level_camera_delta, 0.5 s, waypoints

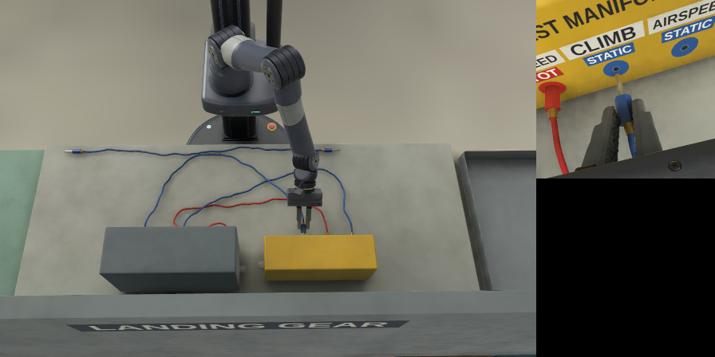R 131 1497 550, -1 67 -74, -100 -1 0, 16. Base. Camera 1547, 1 90 43, 100 -1 0

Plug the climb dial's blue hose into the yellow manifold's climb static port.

R500501483500500500484 B500500500
